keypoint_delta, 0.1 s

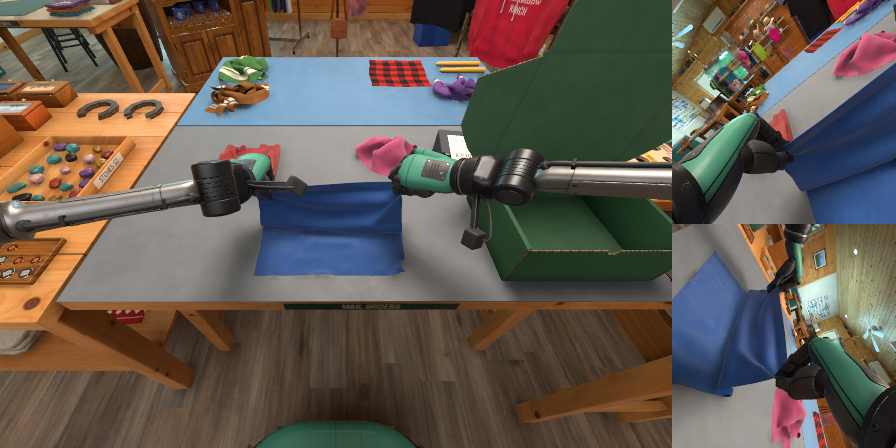R 136 399 431, -11 83 55, -92 -29 27, 0, tips 14 43 124, 19 52 126, 4 50 126, -13 47 122, -28 49 109. L -143 409 433, 0 96 29, 0 29 -96, 0, tips 16 -43 125, 23 -51 126, 4 -48 125, -12 -47 122, -28 -49 109. Base. Head 0 43. Camera 501, 0 76 65, 100 0 0

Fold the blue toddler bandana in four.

R501492525500499500500499501t503520492i500486494m501493496r500500500l500500500 L500490527500501493500502494t502478490i496512495m500505497r500500500l501499500 B500500500
